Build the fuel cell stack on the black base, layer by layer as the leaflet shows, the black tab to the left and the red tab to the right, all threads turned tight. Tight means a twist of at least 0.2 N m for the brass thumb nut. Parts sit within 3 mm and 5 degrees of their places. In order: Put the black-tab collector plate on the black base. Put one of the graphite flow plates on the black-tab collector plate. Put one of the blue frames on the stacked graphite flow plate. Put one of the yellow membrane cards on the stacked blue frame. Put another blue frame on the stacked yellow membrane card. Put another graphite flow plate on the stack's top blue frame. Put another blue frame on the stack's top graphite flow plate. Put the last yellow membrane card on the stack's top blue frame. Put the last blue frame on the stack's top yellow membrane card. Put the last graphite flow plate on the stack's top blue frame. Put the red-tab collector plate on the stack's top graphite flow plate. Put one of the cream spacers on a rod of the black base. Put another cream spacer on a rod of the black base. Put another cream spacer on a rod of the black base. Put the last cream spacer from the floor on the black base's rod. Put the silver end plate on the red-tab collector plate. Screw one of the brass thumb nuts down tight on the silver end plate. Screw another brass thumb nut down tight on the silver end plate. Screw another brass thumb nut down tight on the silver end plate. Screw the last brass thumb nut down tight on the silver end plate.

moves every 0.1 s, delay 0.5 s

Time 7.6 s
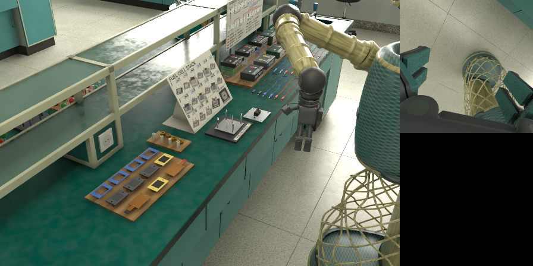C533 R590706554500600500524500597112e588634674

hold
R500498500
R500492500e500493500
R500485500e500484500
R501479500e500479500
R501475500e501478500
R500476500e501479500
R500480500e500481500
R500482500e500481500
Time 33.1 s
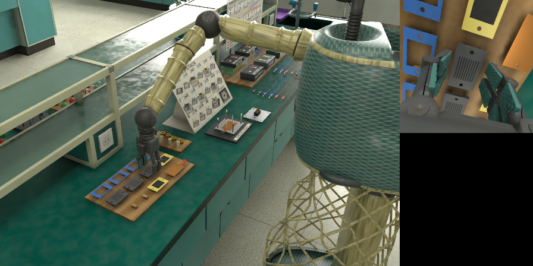C533 R447768601500600500585500447060e509642679

hold
hold
hold
hold
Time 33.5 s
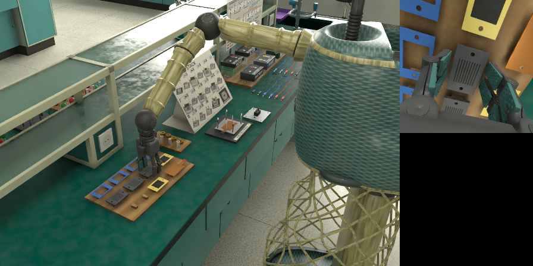C533 R447770601500600500585500447060e509643679

R501487499
R502473500
R507461507
R514458514500499499500
R524466524
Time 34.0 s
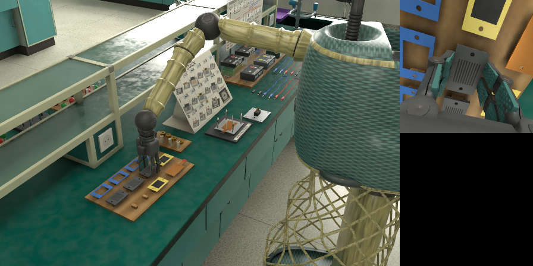C533 R447770601500600500585500447049e509644679

R532478532
R536488536
R537495537500499499500
R537499538
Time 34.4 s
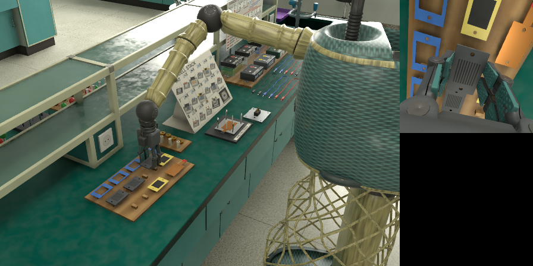C533 R449758603499600500585501447049e511636682

R538500538
R538500538
R538500539501499499500
R538501538
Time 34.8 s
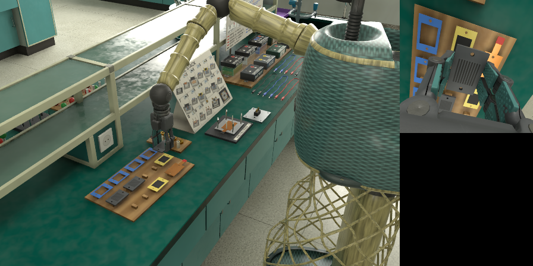C533 R463749617499600500585500448049e521625697

R538501538
R538500538500499499500
R538500538
R538501538
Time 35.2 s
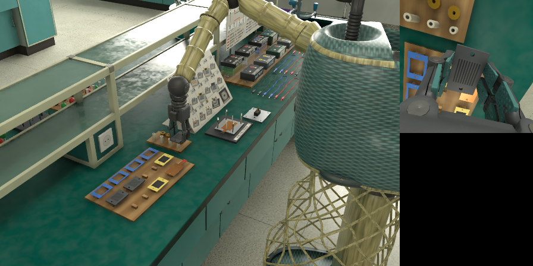C533 R480749634499600499586500448049e533621713

R537500538
R538500538501499499500e548504532
R538500538e551507531
R538500538
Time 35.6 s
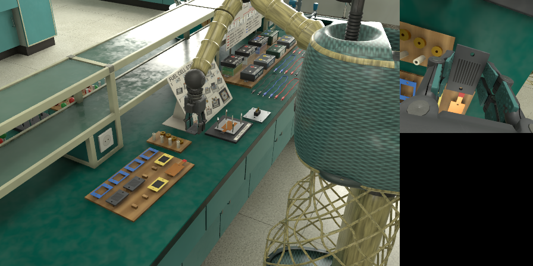C533 R497749651500600499586500450049e549618729

R538501538
R537502537501499499500
R535504535
R526509526
